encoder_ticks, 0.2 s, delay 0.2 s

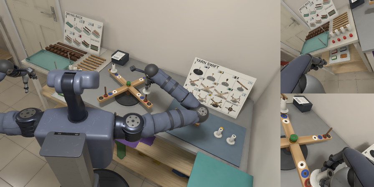R joints 95 77 -67 132 78 -95 66, 427 -304 232, -2 5 -100, 97 -23 -3, 13, tips 15 32 124, 24 59 125, 6 61 126, -10 43 56, -22 42 51. L joints 80 98 -50 132 90 -82 37, 380 372 242, 0 0 -100, -100 0 0, 96, tips 15 12 123, 21 -106 124, 4 -106 125, -13 -107 122, -28 -104 102. Torso joints 619. Base. Camera -444 -218 1009, 72 -4 -69, 1 -100 7
3134,2927,1291,3552,2939,973,2798,13,15,32,124,24,59,125,6,61,126,-10,43,56,-22,42,51,2961,3162,1485,3554,3075,1118,2465,96,15,12,123,21,-106,124,4,-106,125,-13,-107,122,-28,-104,102,619,0,0,2048

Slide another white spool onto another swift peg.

3119,2937,1285,3558,2928,991,2800,0,17,49,119,22,52,123,5,51,122,-10,43,56,-21,41,51,2961,3162,1484,3554,3075,1118,2465,96,15,12,123,21,-106,124,4,-106,125,-13,-107,122,-28,-104,102,619,0,0,2048
